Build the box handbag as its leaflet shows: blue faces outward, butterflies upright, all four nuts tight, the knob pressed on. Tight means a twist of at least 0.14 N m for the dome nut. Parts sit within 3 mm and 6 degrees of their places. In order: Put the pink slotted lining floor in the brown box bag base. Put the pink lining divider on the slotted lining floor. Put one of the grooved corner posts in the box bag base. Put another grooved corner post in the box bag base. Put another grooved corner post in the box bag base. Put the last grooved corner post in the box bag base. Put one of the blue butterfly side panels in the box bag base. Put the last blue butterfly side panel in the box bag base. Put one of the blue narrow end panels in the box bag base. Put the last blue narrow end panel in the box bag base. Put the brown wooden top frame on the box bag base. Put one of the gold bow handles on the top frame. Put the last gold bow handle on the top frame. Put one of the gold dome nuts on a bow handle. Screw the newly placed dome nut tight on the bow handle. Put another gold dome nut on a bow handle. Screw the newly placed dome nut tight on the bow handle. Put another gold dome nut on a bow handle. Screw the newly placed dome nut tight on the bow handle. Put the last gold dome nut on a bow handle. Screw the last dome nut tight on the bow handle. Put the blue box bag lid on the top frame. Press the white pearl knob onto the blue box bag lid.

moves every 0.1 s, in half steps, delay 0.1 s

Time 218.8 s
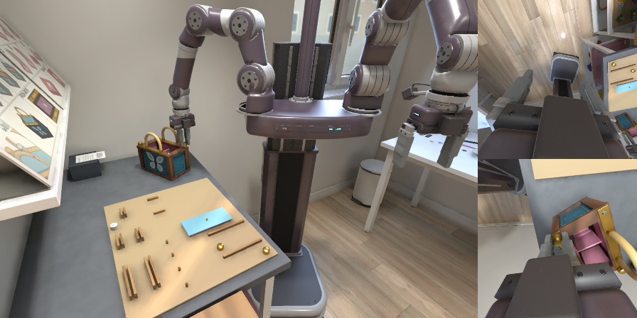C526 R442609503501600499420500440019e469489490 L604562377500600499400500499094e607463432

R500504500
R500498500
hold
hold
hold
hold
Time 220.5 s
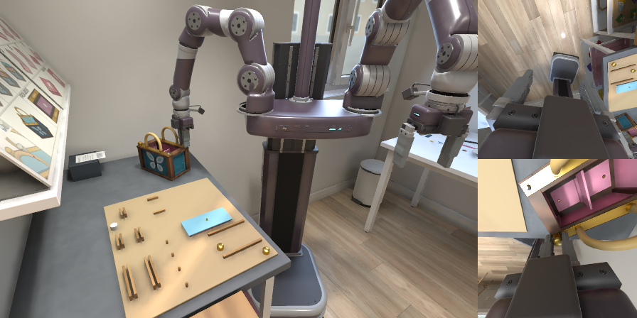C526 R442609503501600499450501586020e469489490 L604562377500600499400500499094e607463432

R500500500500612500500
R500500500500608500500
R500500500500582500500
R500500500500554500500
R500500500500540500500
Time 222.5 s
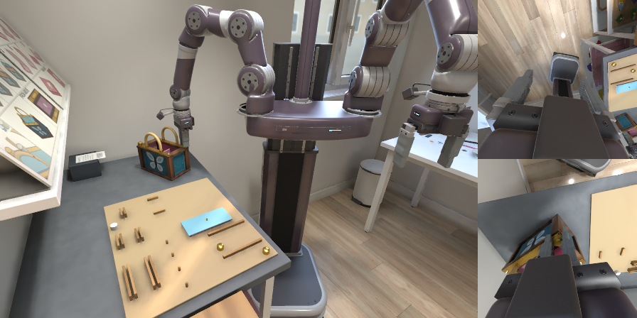C526 R442609503500600499532499405020e468488490 L604562377500600499400500499094e607464432

R500500500500520500509
R500500500500436500500
R503498501500396500500
R503498501500388500500
R503498501500386500500
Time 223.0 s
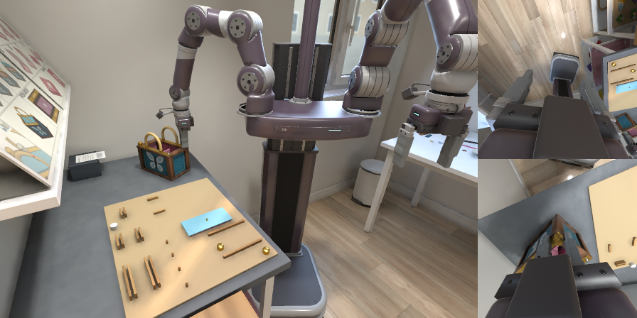C526 R441609503500600499554499416029e468489490 L604562377500600499400500499094e607464432

R502498499500388500500
R502498499500388500500
R502500499498388501500
R503500501498388501500e506504498 Le500498500
R503498501500388500500
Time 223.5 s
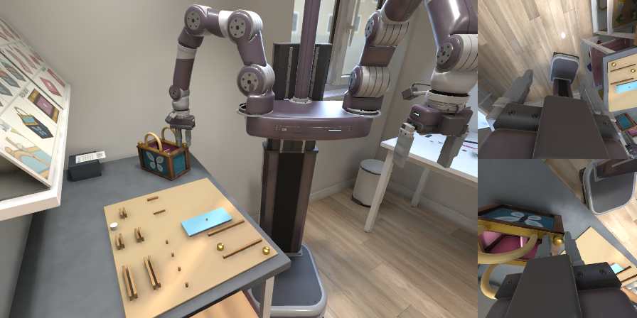C526 R441610503500600499600500504029e468489490 L604562377500600499400500499094e607463432

R503496501500388500500
R503498501500388500500
R503500501500388500500
R502500499500388500500
R502498499500386500500
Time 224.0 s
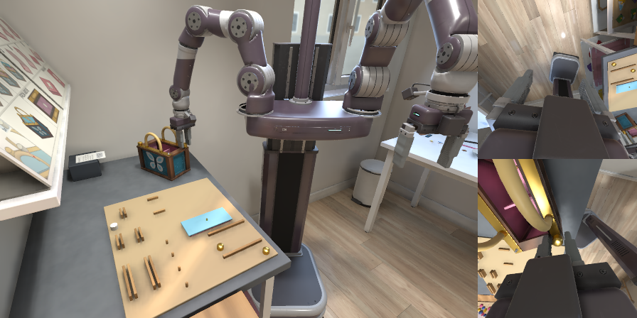C526 R442609503501600499547500588029e469489490 L604562377500600499400500499094e607463432

R500498500500388500500
R501498502500388500500
R501498502500388500500
R503498501500388500500
R502498499500388500500
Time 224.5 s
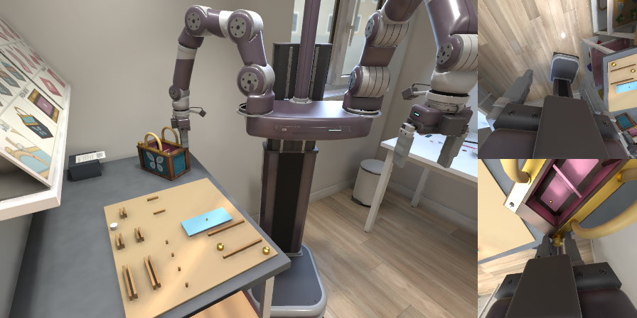C526 R442609503501600500447501585029e468489490 L604562377500600499400500499094e607463432

R500498500498388501500
R501498502498388501500e506502498 Le500498500
R503498501501388502500
R502498499501388502500
R502498499500388500500
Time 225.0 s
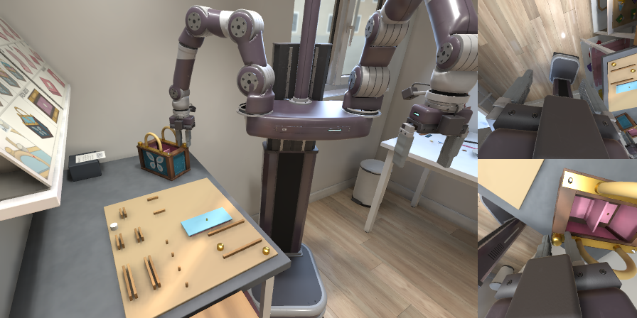C526 R441609503500600500400500497029e469489490 L604562377500600499400500499094e607463432

R503498501500396500500
R503500501500434500500
hold
hold
hold
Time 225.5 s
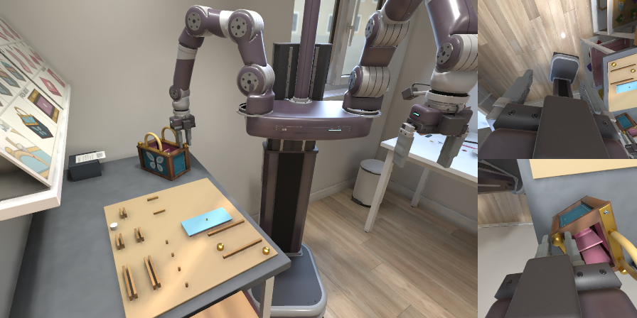C526 R441610503500600500419500441029e469489490 L604562377500600499400500499094e607463432

R502498499500546500489
R503498501500592500500
R501498502501610502500
R500498500501612502500
R500498500500612500500
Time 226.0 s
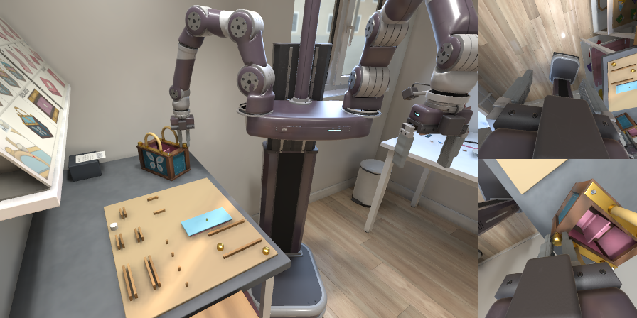C526 R442610503500600500400500501020e469489490 L604562377500600499400500499094e607463432

R500498500498614501500
R500498500500614500500
R500498500500608500500
R500498500501580502500
R500498500501552502500
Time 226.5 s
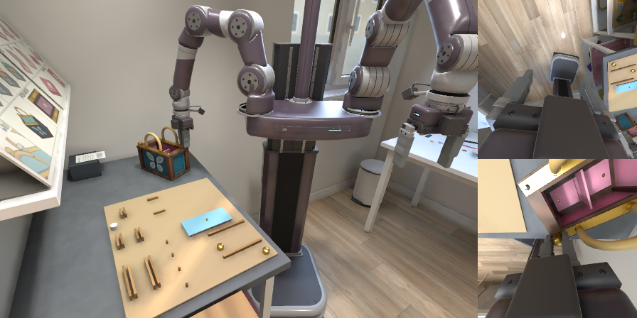C526 R442610503501600500447500585020e468489490 L604562377500600499400500499094e607463432

R500498500500540500500
R501498502500538500500
R501498502500536500500
R500498500498542501500
R500498500498568501500
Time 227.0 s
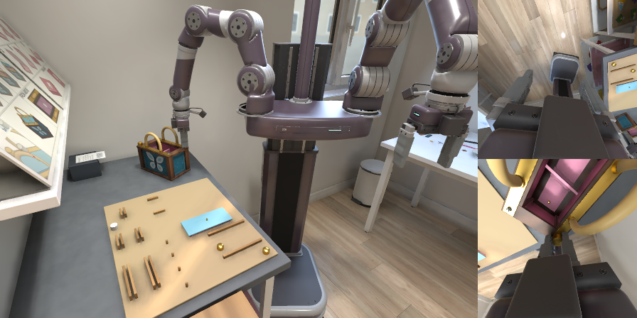C526 R442610503501600500483500598020e468489490 L604562377500600499400500499094e607463432

R501498502501594502500
R501498502500608500500
R500498500500612500500
R500498500500614500500
R501498502500614500500e505502497 Le500498500
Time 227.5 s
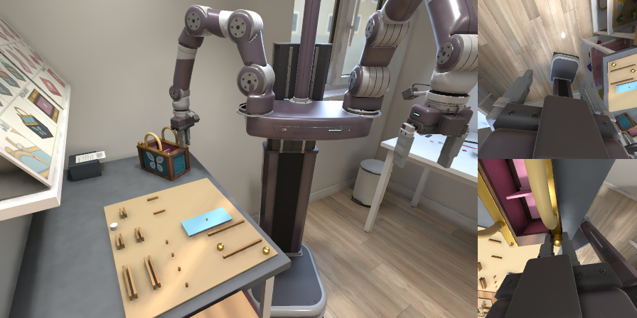C526 R442610503501600500567500574020e468489490 L604562377500600499400500499094e607463432

R501498502500612500500
R500498500501612502500
R500498500501612502500
R500498500500612500500
R500498500500612500500
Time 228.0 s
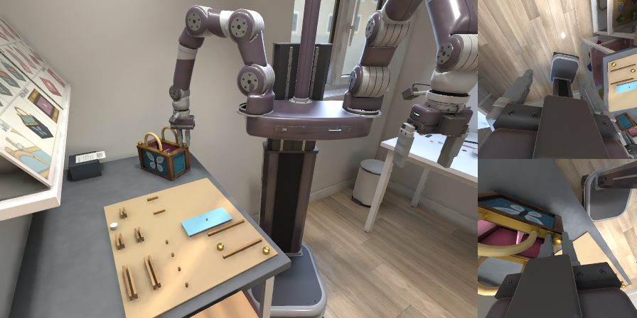C526 R442610503501600500598499480020e469489490 L604562377500600499400500499094e607463432

R500498500500614500500
R500496500500614500500
R502496499500612500500
R502498499501612502500
R503498501501596502509
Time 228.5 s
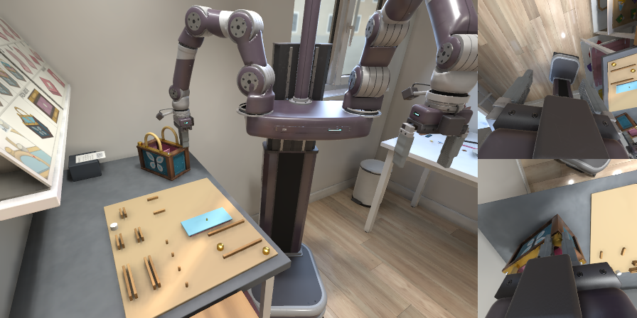C526 R442610503501600499531499405020e468489490 L604562377500600499400500499094e607463432

R501496502500520500500
R503496501500438500500
R502498499500396500500
R502500499500386500500
R502500499500386500500
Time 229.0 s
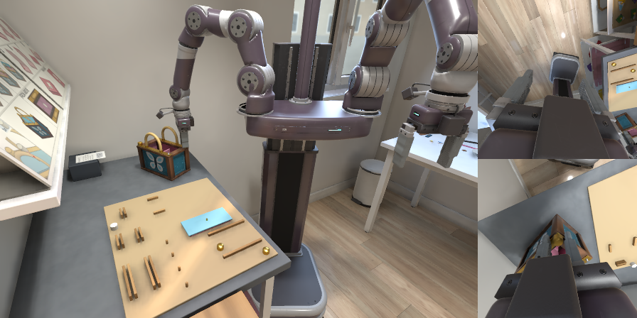C526 R441609503501600500553499415029e468489490 L604562377500600499400500499094e607463432

R503498501500388500500
R501498502498390501500e506502498 Le500498500
R501498502498388501500
R503498501500388500500
R503498501500388500500
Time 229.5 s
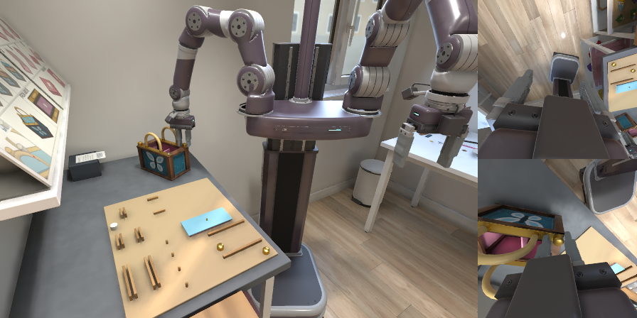C526 R441609503500600499600500503029e469489490 L604562377500600499400500499094e607463432

R502498499500388500500
R502498499500388500500
R502498499500388500500
R503500501500388500500
R503500501500388500500
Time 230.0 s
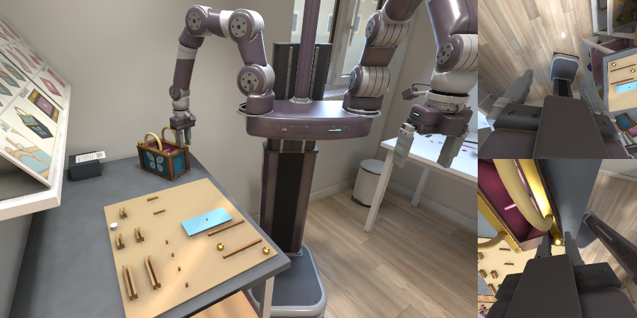C526 R441609503500600500548500588029e469489490 L604562377500600499400500499094e607463432

R503498501500388500500
R502498499500388500500
R500498500500388500500
R500498500500390500500
R503498501501388502500
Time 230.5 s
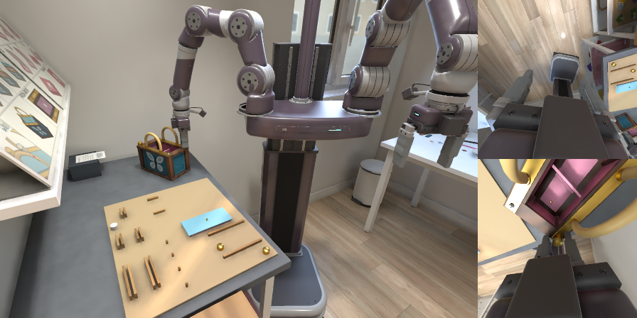C526 R441609503500600500448501586029e468489490 L604562377500600499400500499094e607463432

R503498501501388502500
R501498502500388500500e506504498 Le500498500
R500498500500388500500
R502498499500388500500
R503498501500388500500
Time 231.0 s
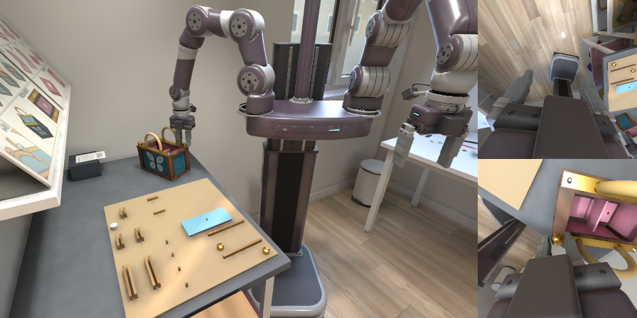C526 R441609503500600500400500499029e469489490 L604562377500600499400500499094e607463432

R503498501500396500500
R503498501498434501500
hold
R502500499500496500500
hold
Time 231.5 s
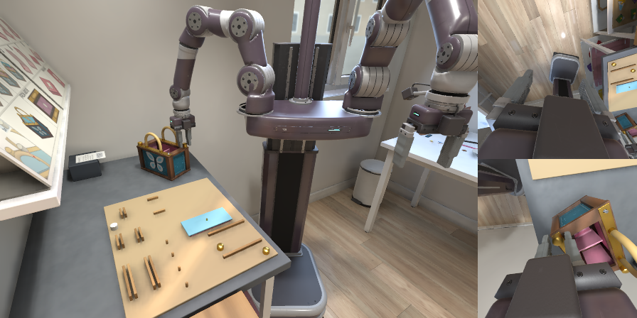C526 R442609503500600499418499442029e469489490 L604562377500600499400500499094e607463432

hold
R501498502500548500489
R501498502500594500500
R503498501500610500500
R502498499500612500500
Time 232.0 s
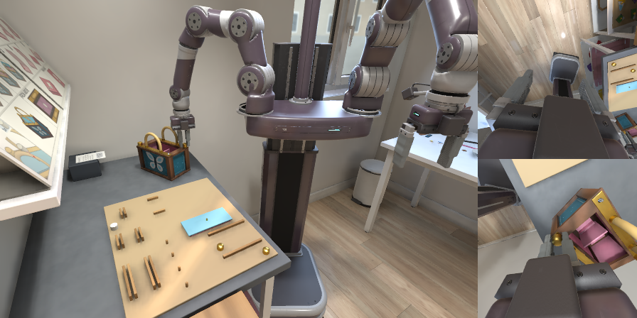C526 R442610503500600499402500482020e469489490 L604562377500600499400500499094e607463432

R502498499502612499500
R500498500502608499497
R500498500500582500500
R500498500498554501500
R500498500500540500500
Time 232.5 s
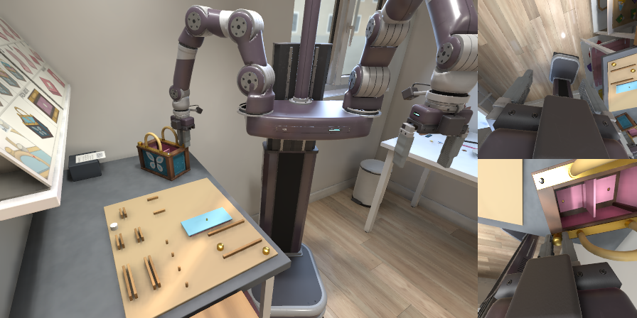C526 R442610503501600500424501565020e469489490 L604562377500600499400500499094e607463432

R500498500500536500500
R500498500500536500500
R500498500500542500500
R500498500500568500500
R500498500500594500500
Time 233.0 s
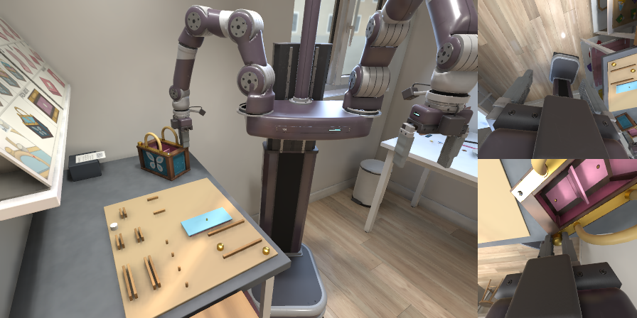C526 R442610503501600500455501589020e468489490 L604562377500600499400500499094e607463432

R500498500500608500500
R501498502500612500500
R501498502500612500500
R500498500500612500500
R500498500500612500500
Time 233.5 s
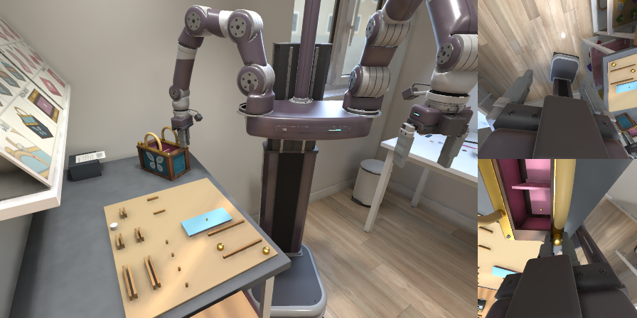C526 R442610503501600499551500586020e468489490 L604562377500600499400500499094e607463432

R501498502500612500500e506502498 Le500498500
R501496502500612500500
R500496500500612500500
R500496500500612500500
R501498502501612502500
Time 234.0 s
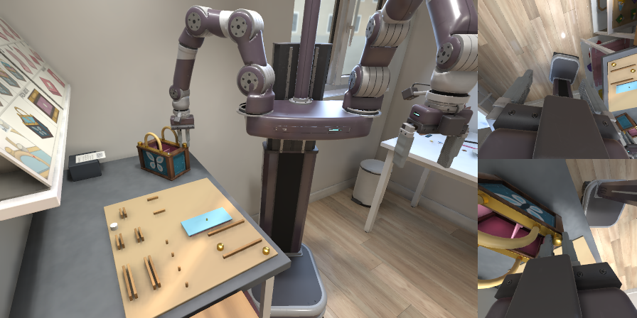C526 R442610503501600499600499499020e469489490 L604562377500600499400500499094e607463432

R501498502501612502500
R502496499500612500500
R502496499500612500500
R502496499500612500500
R503496501500612500500
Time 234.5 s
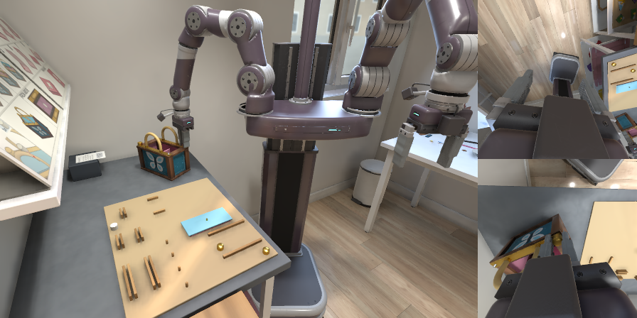C526 R441610503500600499550499413020e468489490 L604562377500600499400500499094e607463432

R503496501500598500509
R503496501500520500500
R502496499500436500500
R502498499500396500500
R503500501500388500500
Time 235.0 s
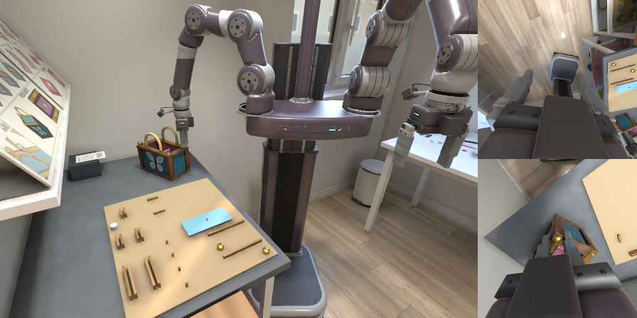C526 R441609503500600499534499406029e468488490 L604562377500600499400500499094e607463432

R503500501500388500500
R503498501500388500500
R502498499500388500500e505504497 Le500498500
R502498499500388500500
R501498502500388500500
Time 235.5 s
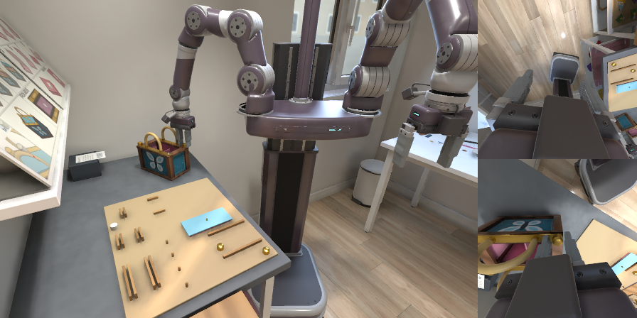C526 R441609503500600499598500482029e469489490 L604562377500600499400500499094e607462432

R503498501500390500500
R503498501500390500500
R502498499500388500500
R502500499500388500500
R503500501500388500500
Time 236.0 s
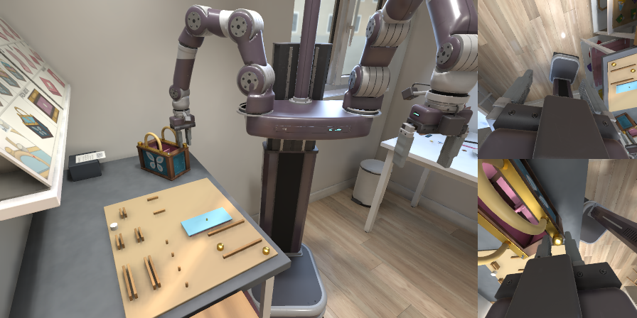C526 R441609503501600500566500575029e468489490 L604562377500600499400500499094e607462432

R503498501500388500500
R501498502500390500500
R500498500500388500500
R500498500500388500500e505502497 Le500498500
R501498502500388500500
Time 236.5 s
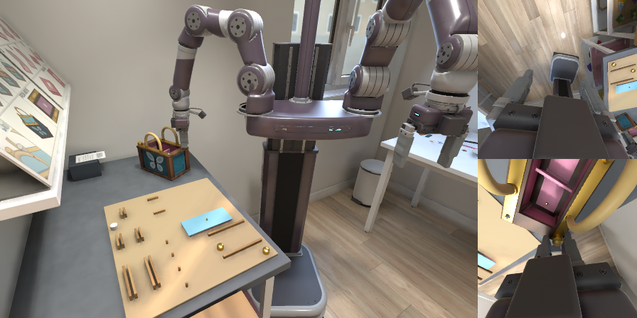C526 R442610503501600500468500595029e469489490 L604562377500600499400500499094e607462432

R503498501500390500500
R503498501500390500500
R502498499500388500500
R502498499500388500500
R503498501500388500500
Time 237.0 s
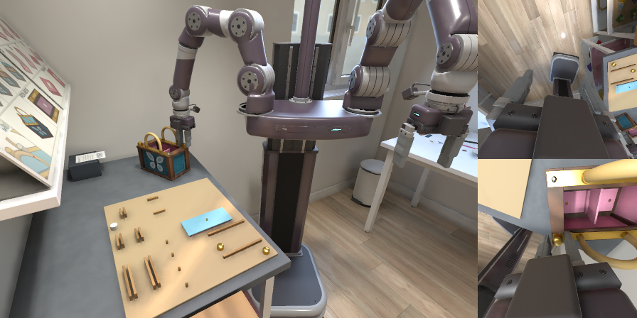C526 R441609503501600500402501521029e469489490 L604562377500600499400500499094e607462431

R503498501500388500500
R503498501498396501500
R500498500498436501500
R500498500501476502500
hold
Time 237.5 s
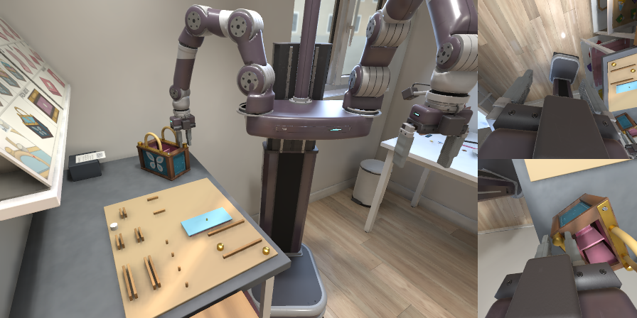C526 R441609503500600500417500444029e468489490 L604562377500600499400500499094e607462431

hold
R503500501500546500489
R503500501498592501500
R501498502498612501500
R501498502500612500500
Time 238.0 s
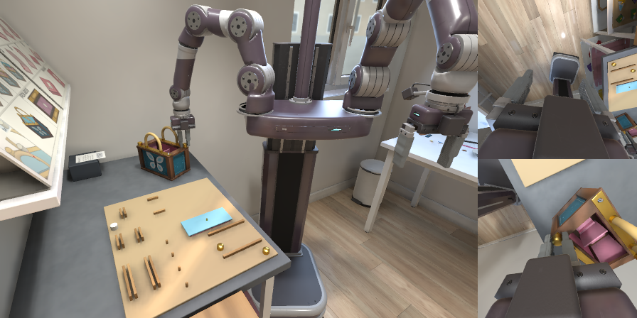C526 R442609503499600500401499483020e468489490 L604562377500600499400500499094e607462431

R501500502500612500497
R503500501500612500500
R503500501500612500500
R503500501500612500500
R503500501498612501500
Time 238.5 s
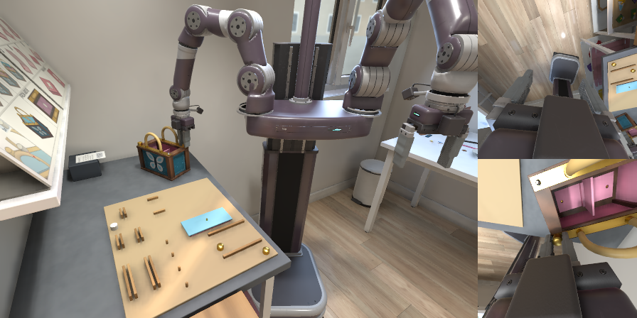C526 R442609503500600500436500576020e468488490 L604562377500600499400500499094e607462431

R503500501498612501500
R503500501500612500500
R503500501500606500500
R503500501500580500500
R503500501500554500500
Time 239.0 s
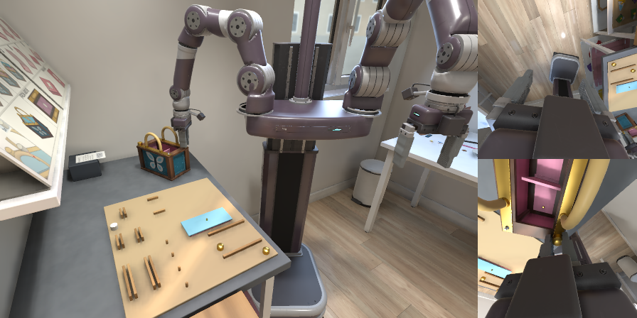C526 R442610503500600500529500596020e468488490 L604562377500600499400500499094e607462431

R503500501500540500500
R503500501500536500500
R503500501500536500500
R503500501500542500500
R503500501498568501500
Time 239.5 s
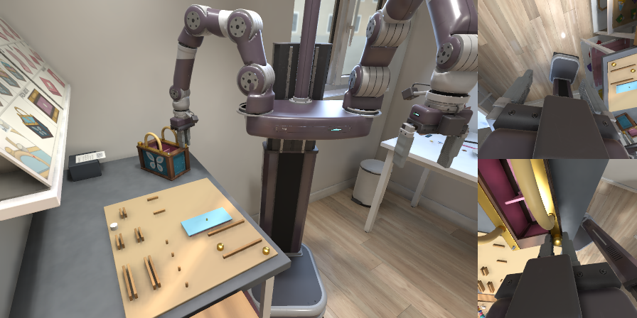C526 R442610503500600501563500578020e468488490 L604562377500600499400500499094e607462431

R503500501498596501500
R503500501500608500500
R503500501500610500500
R503500501500612500500
R503500501500612500500
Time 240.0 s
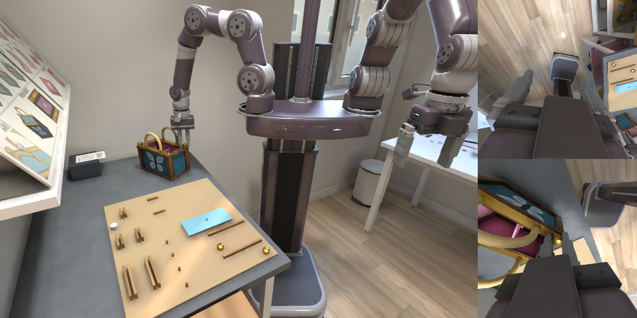C526 R442610503500600500600500499020e468488490 L604562377500600499400500499094e607462431

R503502501500612500500
R503502501500606500500
R503502501500580500500
R503502501500554500500
R503502501500540500500
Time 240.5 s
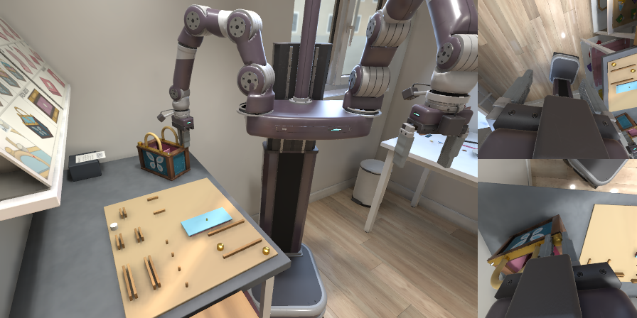C526 R442610503501600500563500422020e468489491 L604562377500600499400500499094e607462431

R503502501500538500500
R503502501500536500500
R503502501500542500500
R503502501500568500500
R503502501500584500509
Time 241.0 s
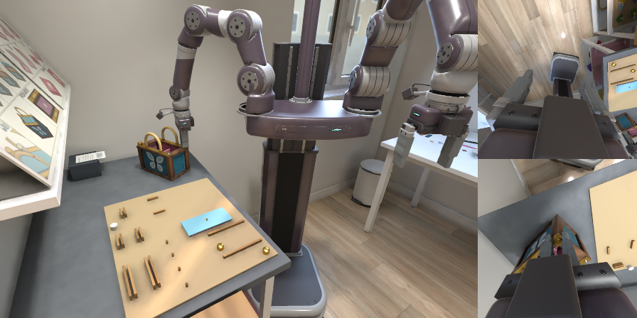C526 R442610503501600500528500404020e468489491 L604562377500600499400500499094e607462431

R503502501500546500500
R503502501500496500500
R501498502500468500500
R501498502500462500500
R500498500500462500500
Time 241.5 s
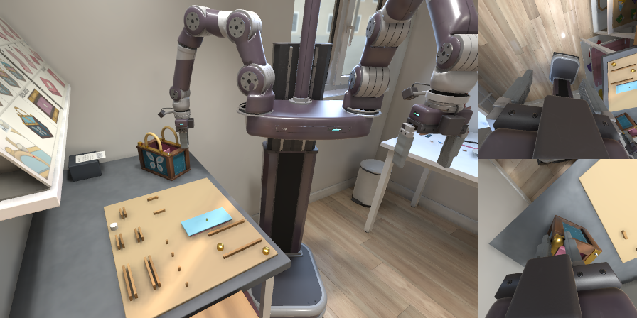C526 R442610503501600500513499401029e467489491 L604562377500600499400500499094e607462431

R500498500498458501500
R502498499498432501500
R503498501501406502500
R503498501501392502500
R503498501500390500500e505502497 Le499500498
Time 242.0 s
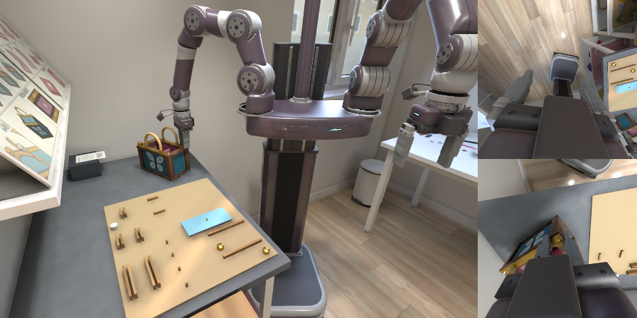C526 R442610503500600500569500428029e467489491 L604562377500600499400500499094e607462431

R500498500500388500500
R502498499500388500500
R501498502500388500500
R501498502500390500500
R503498501500390500500
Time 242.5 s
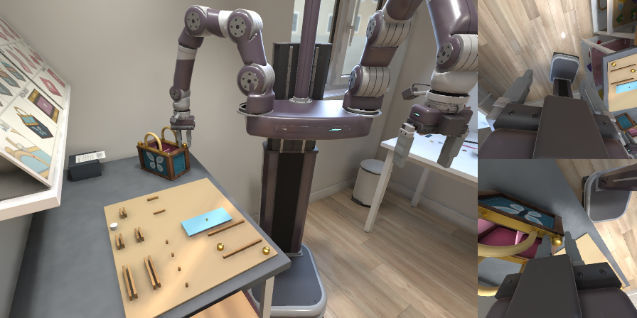C526 R442610503500600500597500523029e468489491 L604562377500600499400500499094e607462431

R502498499500390500500
R502500499500388500500
R502500499500388500500
R503498501500388500500
R503498501500390500500
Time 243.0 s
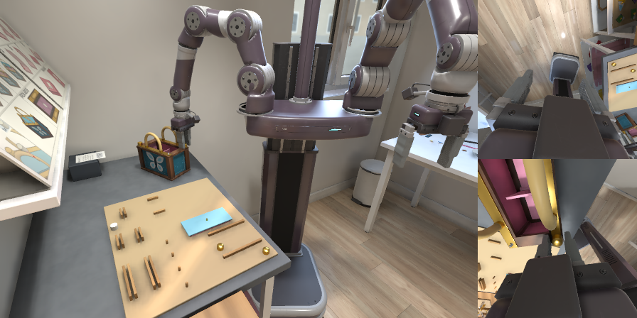C526 R442610503500600500530500595029e468489491 L604562377500600499400500499094e607462431

R503498501500390500500
R503498501500388500500
R502498499500388500500e505504497 Le502500499
R502498499500388500500
R503498501500388500500
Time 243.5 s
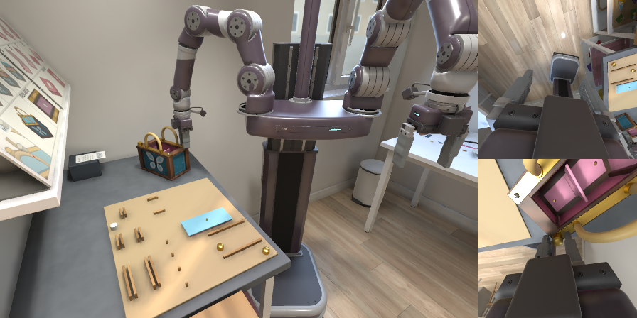C526 R442610503500600499434501575029e468489490 L604562377500600499400500499094e607462431

R501498502501390502500
R500500500501390502500
R500498500500388500500
R503498501500388500500
R503498501500398500500
